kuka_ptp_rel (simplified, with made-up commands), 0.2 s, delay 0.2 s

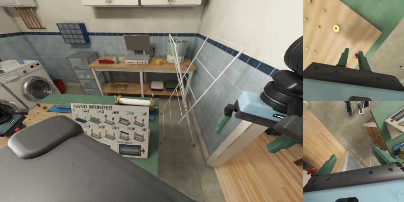R joints 101 30 -63 116 -76 114 -90, 346 -116 1193, 0 0 -100, 0 100 0, 110. L joints 113 125 -105 82 -92 85 -92, 66 752 964, 4 -7 -100, -76 -65 2, 29. Torso joints 506. Base. Head 27 40. Camera 104 39 1441, 68 35 -64, 45 -89 0

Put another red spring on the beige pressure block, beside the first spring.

R: PTP_REL {A1 -0.12, A2 0.02, A3 -0.05, A4 -0.03, A5 -0.07, A6 -0.04, A7 -0.07}
L: PTP_REL {A1 1.98, A2 0.65, A3 -5.58, A4 -3.06, A5 -1.85, A6 -4.58, A7 -3.23}
